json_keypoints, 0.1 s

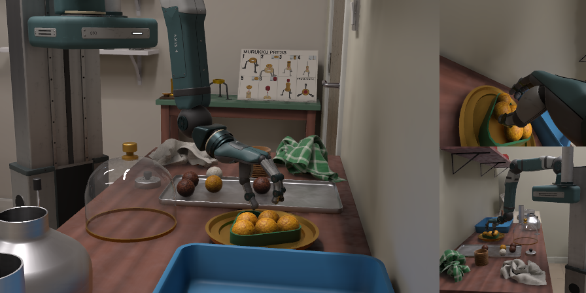R 682 30 80, 44 1 -90, 90 3 44, 50, tips 15 14 125, 21 79 125, 4 79 125. Camera 1352 -769 419, -69 69 -22, 70 71 1
{"arm": {"points": [629.7, 29.0, 187.7, 651.0, 29.1, 64.5, 714.0, 30.9, 95.4], "thumb": [14.6, 13.9, 124.8], "index": [21.4, 78.7, 125.4], "middle": [3.6, 79.5, 125.5]}}

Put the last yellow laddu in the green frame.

{"arm": {"points": [589.5, 50.5, 207.7, 607.4, 45.7, 83.9, 671.9, 52.9, 113.4], "thumb": [14.7, 13.5, 124.7], "index": [21.4, 79.2, 125.4], "middle": [3.7, 79.8, 125.5]}}
